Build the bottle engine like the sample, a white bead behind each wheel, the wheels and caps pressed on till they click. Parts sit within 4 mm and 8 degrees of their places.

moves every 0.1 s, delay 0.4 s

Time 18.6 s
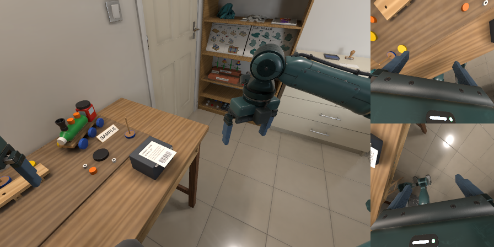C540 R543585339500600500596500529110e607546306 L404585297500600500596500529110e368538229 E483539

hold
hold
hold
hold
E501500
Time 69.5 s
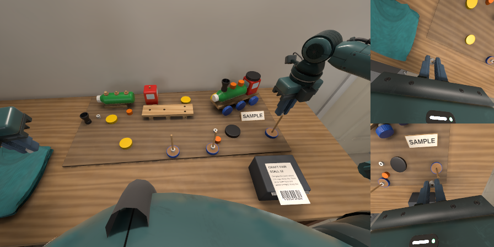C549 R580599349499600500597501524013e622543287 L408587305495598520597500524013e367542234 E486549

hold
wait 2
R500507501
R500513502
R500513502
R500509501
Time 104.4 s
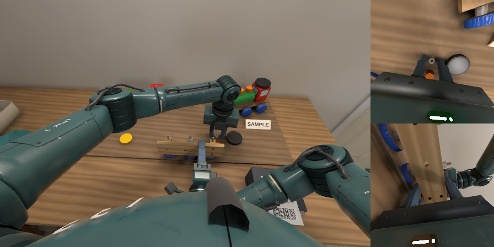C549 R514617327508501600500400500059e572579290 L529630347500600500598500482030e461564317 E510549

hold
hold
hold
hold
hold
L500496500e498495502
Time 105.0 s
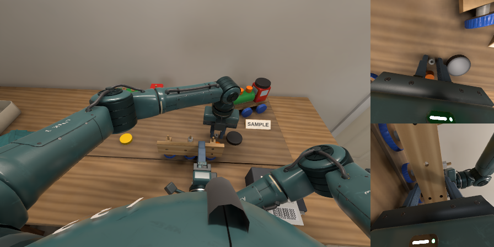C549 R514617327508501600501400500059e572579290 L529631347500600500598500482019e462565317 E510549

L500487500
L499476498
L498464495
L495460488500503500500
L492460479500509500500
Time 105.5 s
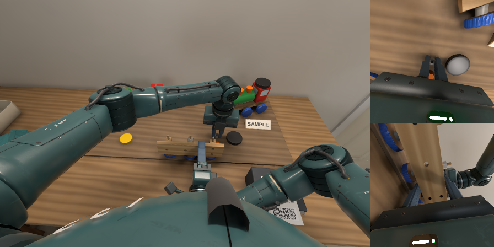C549 R514617327508500600500400500059e572579290 L529629347500600500598500482013e461564317 E510549

L488464472500513500500e479485507
L486468468500514501500
L487475470499512501500
L491482476499509500500
L494490485499506500500
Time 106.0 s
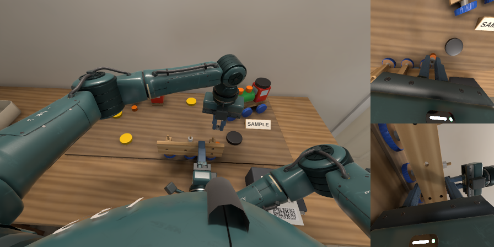C549 R514617327508500600501400500059e572579290 L527610341500600501597500474013e455557320 E510549

L497496494
L500499499
hold
hold
hold
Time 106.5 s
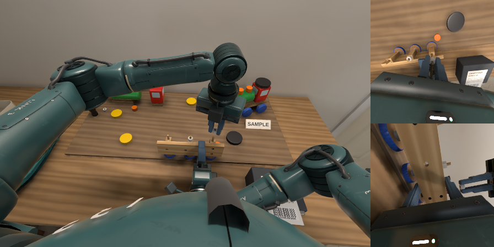C549 R514617327508501600501400500059e572579290 L521599329500600500591500458013e447553322 E510549

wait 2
L500502500
L500504499
L499505499
L499505499
L500506499
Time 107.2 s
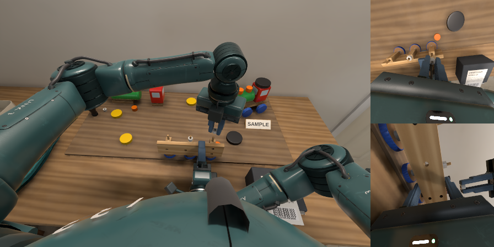C549 R514617327508501600501400500059e572579290 L522599329500600500591500458013e447552322 E510549

L500506499
L500506500
L499506500
L500506500
L500505500
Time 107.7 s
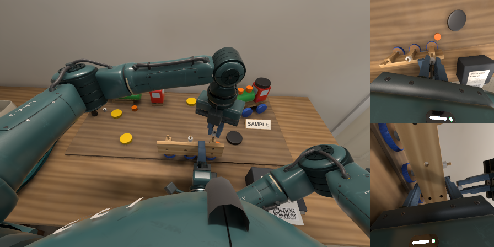C549 R514617327508501600501400500059e572579290 L521602328500600500591500458013e447554322 E510549

L500506500
L500506500
L500505500
L500505500
L500506500
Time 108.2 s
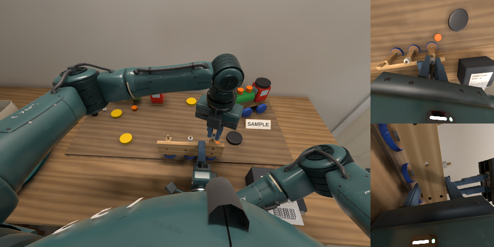C549 R514617327508501600501400500059e572579290 L521605328500600500591500458013e447555322 E510549

L500506500
L500506500
L500505500
hold
hold
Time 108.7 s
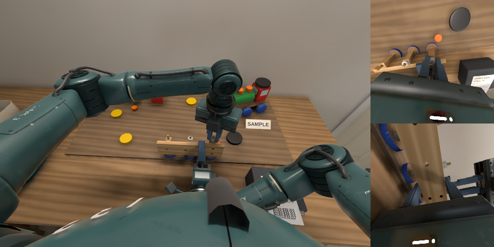C549 R514617327508501600501400500059e572579290 L521608328500600500591500458013e447557321 E510549

L500501500500500500510
L500501500500500500508
hold
hold
L500498500
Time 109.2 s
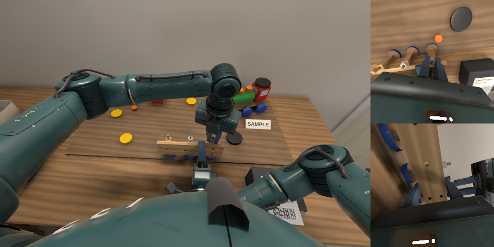C549 R514617327508501600501400501059e572579290 L521610328500600500591500458013e447558321 E510549

L500491500
L497483502
L487479506
L475482512e476488502
L464493519e467491500
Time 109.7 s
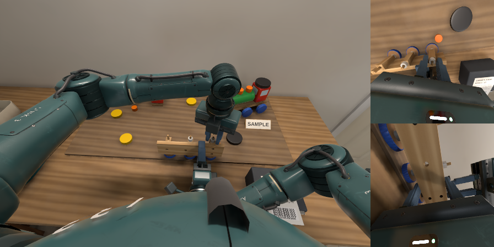C549 R514617327508500600500400500059e572579290 L521609328500600500591500458021e447558321 E510549

L457504523
L454508524
L454508523
L453508523
L454508523
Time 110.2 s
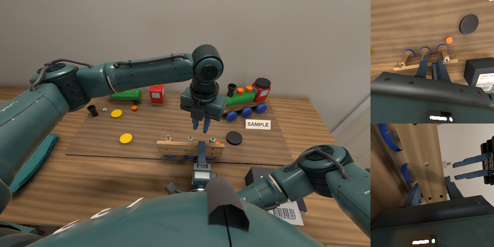C549 R514617327508500600501400500059e572579290 L509603334500600500591500458021e437553322 E510549

L455508524501500501500
L455508524e472496488
L454507524e474495488
L454507524500500500500e477497488
L454508523e481499489
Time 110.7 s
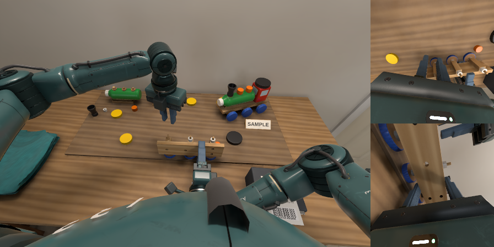C549 R514617327508501600501400501059e572579290 L484607347500600500591500458021e417554317 E510549

L453508524e482497489
L454508524
L455507524
L454508523
L454508523
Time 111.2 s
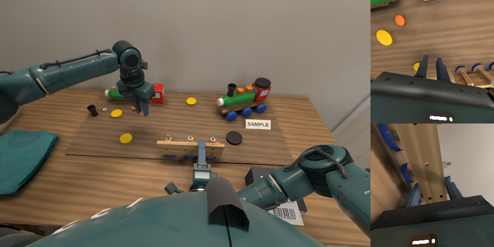C549 R514617327508501600500400500059e572579290 L458611360500600500590500457021e404553310 E510549

L454507523
L455507524
L456508523
L461508520
L472509515
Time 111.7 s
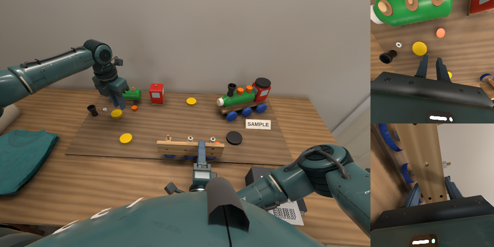C549 R514617327508501600501400501059e572579290 L433615372500600500590500457021e398552307 E510549

L483510509
L494506504
hold
hold
L500500500
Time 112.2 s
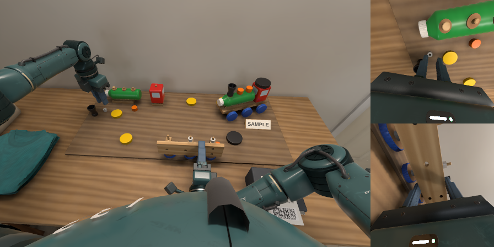C549 R514617327508501600501400501059e572579290 L413620382500600499591499457021e402553309 E510549

hold
hold
L500500500500500500509
hold
hold
hold
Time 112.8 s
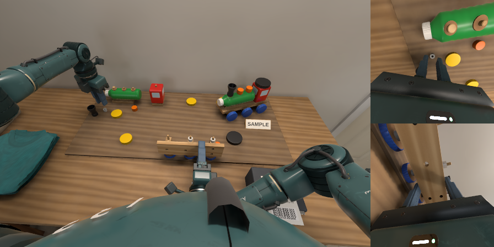C549 R514617327508501600501400500059e572579290 L412621383500600500590500457021e403554310 E510549

hold
L500504499
L500511497
L500516497
L500518498e502504500
L500517499
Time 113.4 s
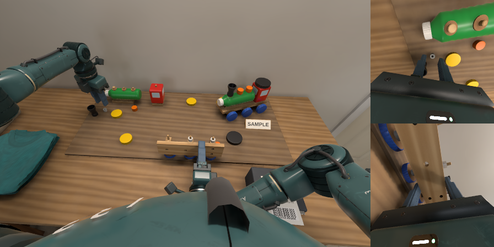C549 R514617327508501600501400500059e572579290 L412621383500600500590500457030e403554310 E510549

L500512500
L500507500
hold
hold
hold
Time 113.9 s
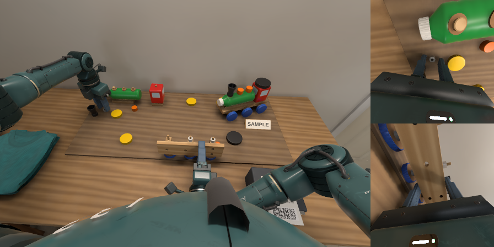C549 R514617327508501600501400501059e572579290 L412629382500600500590500457030e404556309 E510549

hold
hold
L499500500
hold
hold
L500500500500500500470
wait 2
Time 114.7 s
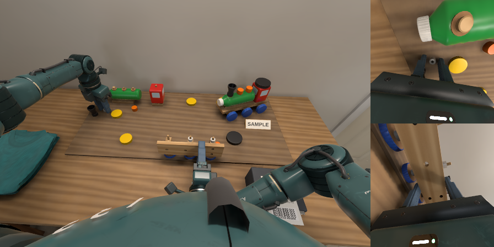C549 R514617327508501600501400500059e572579290 L412631382500600500590500457030e405557310 E510549

hold
hold
hold
hold
L500493499
L500483499
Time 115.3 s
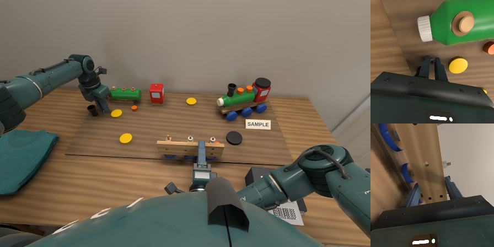C549 R514617327508501600501400500059e572579290 L412631382500600500590500457013e405557310 E510549

L505470496
L512461492
L523464484
L534475476
L542485470e487492491
L543490469e492496494
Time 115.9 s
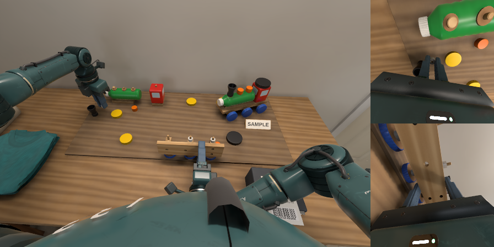C549 R514617327508500600500400500059e572579289 L414621381500600500590500457013e402554308 E510549

L544491469e496500496
L545492468
L546492468
L545492469
L544492470e509499508
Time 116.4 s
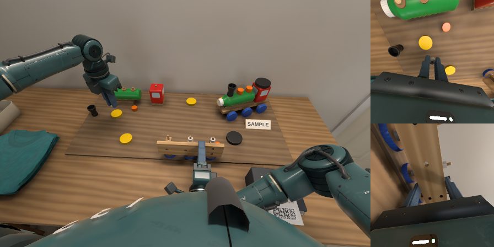C549 R514617327508500600501400500059e572579290 L433610367500600501591501457013e394550304 E510549

L544491470
L544491469
L545491468
L544492470
L542492471
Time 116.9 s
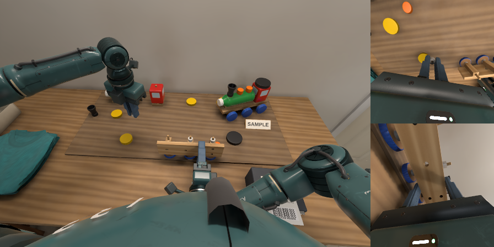C549 R514617327508500600500400500059e572579290 L457605350500600501591501458013e396550305 E510549

L534493476
L526494481e519498510
L515497489
hold
hold
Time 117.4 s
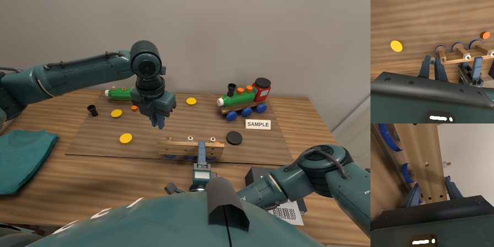C549 R514617327508501600501400500059e572579290 L481601334500600500591500457013e408552313 E510549

hold
hold
hold
L500500500
hold
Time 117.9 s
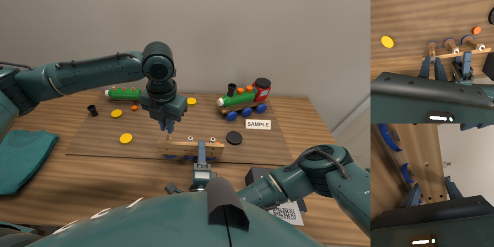C549 R514617327508501600501400500059e572579290 L486599330500600500591500457013e413551316 E510549

hold
L500501500
L500503500
L500505499
L500506499
L500506499
L501505499
L501505499
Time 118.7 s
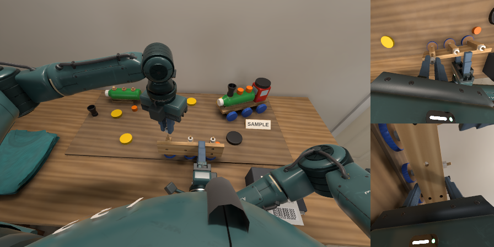C549 R514617327508501600501400500059e572579290 L486600330500600500591500457013e413552316 E510549

L500506500
L500506500
L500506500
L500506500
L500506500
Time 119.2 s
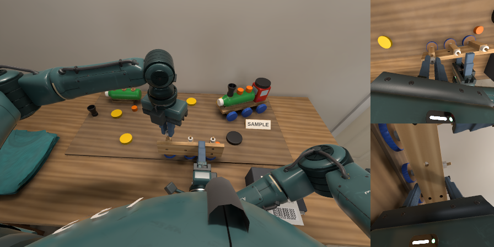C549 R514617327508501600501400500059e572579290 L487603330500600500590500457013e413553315 E510549

L500505500
L500505500
L500506500
L500506500
L500506500
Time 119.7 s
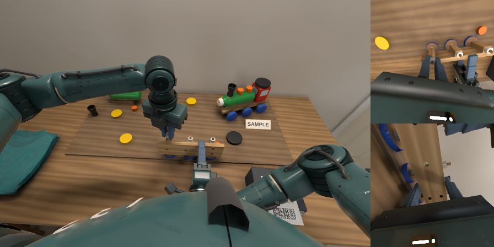C549 R514617327508501600501400500059e572579290 L486607330500600500590500457013e413555315 E510549

L500505500
hold
hold
L500501500500500500510
L500501500500500500508
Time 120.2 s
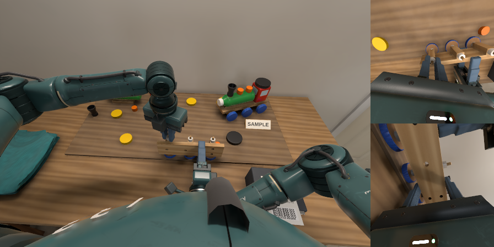C549 R514617327508501600500400501059e572579290 L486610330500600500591500457013e413556314 E510549

hold
hold
hold
L500494500
L499486500
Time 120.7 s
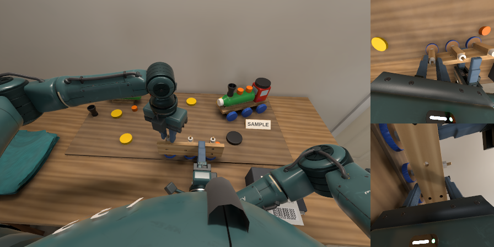C549 R514617327508500600500400500059e572579290 L486610330500600500591500457021e413556314 E510549

L492482506500499500500
L483482514500498500500
L472490522500496500500
L465503527500495500500
L461511530500495500500
L460512532500495500500e480496488
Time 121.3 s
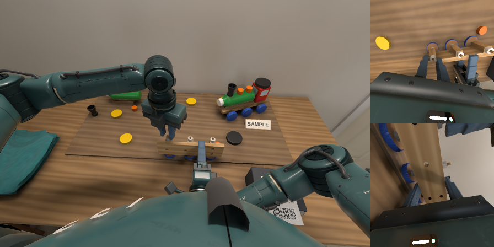C549 R514617327508501600501400500059e572579290 L485605331500600500591500458021e412554314 E510549

L460511532500495500500
L461511531501495500500
L460512531501495500500
L459512532500495500500
L461511531500495500500
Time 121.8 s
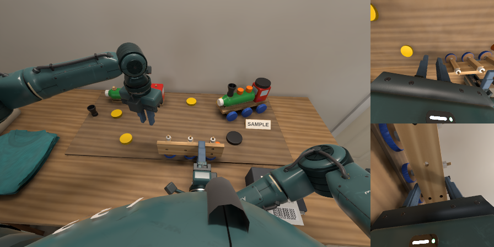C549 R514617327508501600500400500059e572579290 L466606345500600500594500466021e401552309 E510549

L460512531500495500500
L462511531501495500500
L463511530501495501500
L471511523500496501500
L481512515e506500504
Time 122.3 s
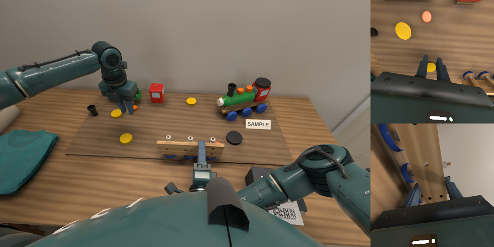C549 R514617327508501600501400501059e572579290 L445612362500600500597500475021e396552305 E510549

L491508508501499500500
L497503503
hold
hold
hold
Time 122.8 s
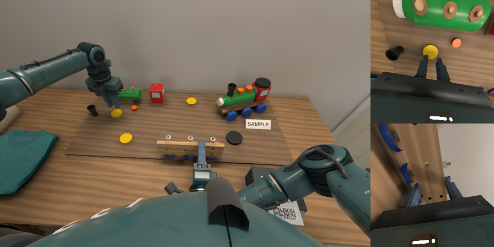C549 R514617327508501600501400501059e572579290 L427619375500600499598500482021e399553307 E510549

L500500500500500500538
hold
hold
hold
hold
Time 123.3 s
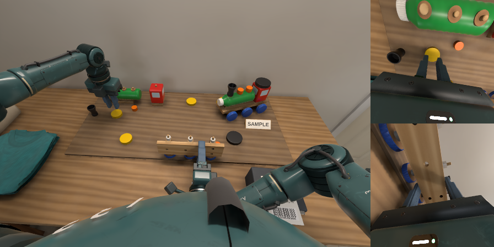C549 R514617327508501600501400500059e572579290 L427620376500600500598500483021e399553307 E510549

hold
hold
hold
L501502500
L501508500
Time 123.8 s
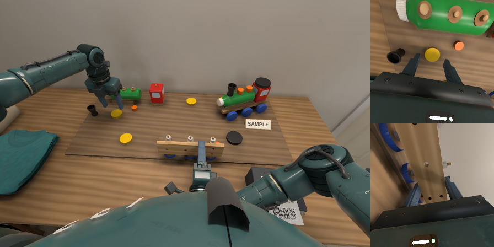C549 R514617327508501600501400500059e572579290 L426620376500600500598500483059e399553307 E510549

L500515499
L500520499
L500520499
L500516499
L500511499
L500505500
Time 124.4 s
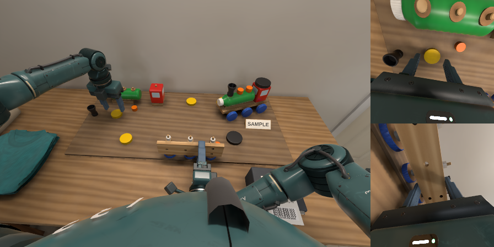C549 R514617327508501600501400500059e572579290 L427624376500600500598500483059e400555307 E510549

hold
L500500500
hold
L500500500500500500460
L500500500500500500460
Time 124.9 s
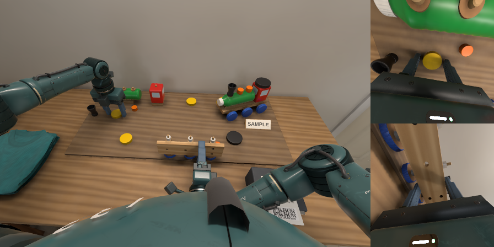C549 R514617327508501600501400500059e572579290 L427631376500600500598500482059e401558307 E510549

L500500500500500500460
L500500500500500500490
L501498499500500500490
L503491498500500500490
L508485496500499500500
L519484489500496500500
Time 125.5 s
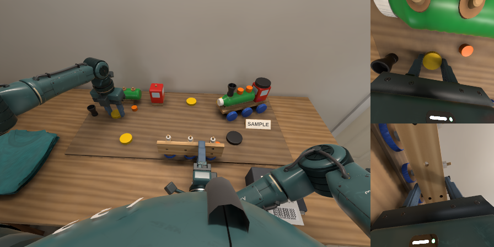C549 R514617327508501600501400500059e572579290 L427631376500600500598500482044e401558307 E510549

L530486482500493500500
L538485477499492500500
L540485476499492500500e501495502
L541485476500492500500e503496503
L541485476500492499500e506498505
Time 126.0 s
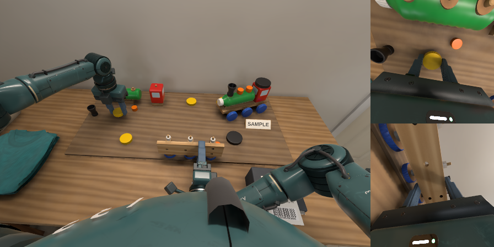C549 R514617327508501600501400500059e572579290 L433625372500600501599500487044e400556306 E510549

L540485476499492499500e509499507
L541485476499491500500e512498509
L540485476499491500500
L541485475500492500500
L541485476500492499500
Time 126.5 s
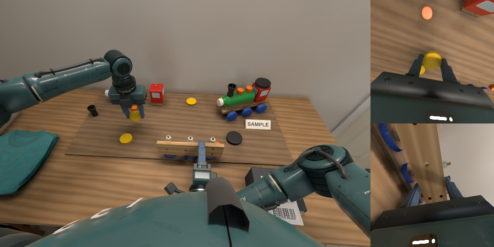C549 R514617327508500600500400500059e572579290 L455617359500600501600500502044e400555307 E510549

L541485477500492499500
L540485476499492500500
L540485476499492500500
L539486477500492500500
L535487479500492500500e527496510
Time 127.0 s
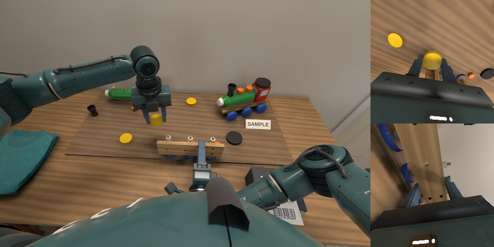C549 R514617327508501600501400500059e572579290 L477608346500600501598500518044e408555313 E510549

L527490484500494499500
L518493489500496499500
L508497495
L502499499
hold
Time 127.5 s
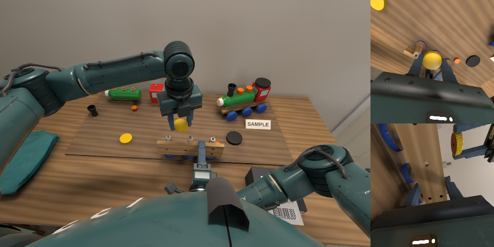C549 R514617327508501600501400500059e572579290 L497601334500600501595500532044e423554319 E510549

hold
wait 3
L504503494
L508505490
L508506490
L505506493
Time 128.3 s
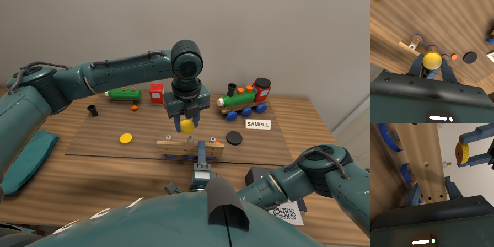C549 R514617327508501600501400500059e572579290 L501599332500600501594500534044e427554320 E510549

L502507497
L500508499
L500507500
L500507500
L500507500
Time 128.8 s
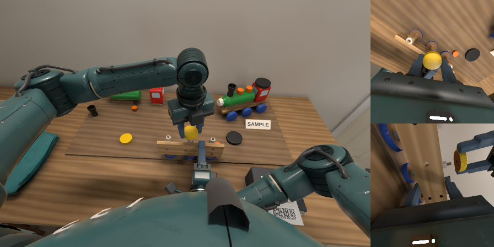C549 R514617327508501600501400500059e572579290 L504602328500600501594500534044e429556320 E510549

L500507500
hold
hold
L500500500
hold
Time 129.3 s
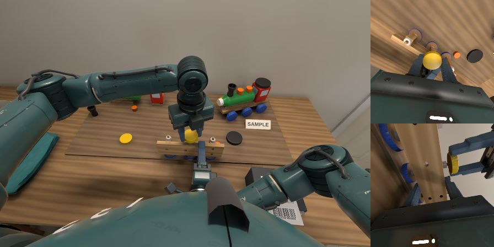C549 R514617327508501600501400500059e572579290 L504606328500600501594500534044e429558319 E510549

L500501500
L500504500
L500508500
L500511500
L500514500
L499515500
L499513500
L499508500
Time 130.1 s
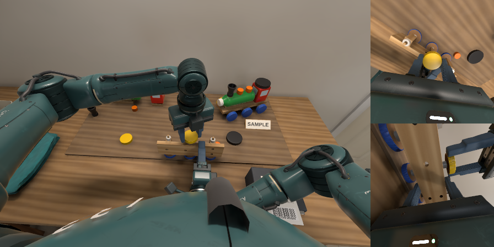C549 R514617327508500600500400500059e572580290 L504607329500600501594499534044e430558320 E510549

L499503500
L500501500
hold
hold
L500502500500500500516
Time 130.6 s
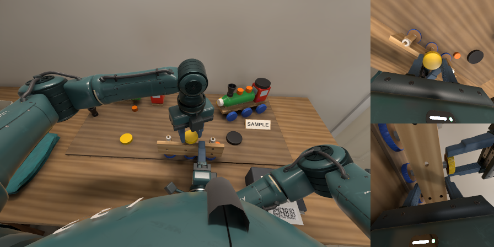C549 R514617327508500600501400500059e572580290 L504607329500600501594499534044e430559320 E510549

hold
hold
hold
L500495500
L500487500
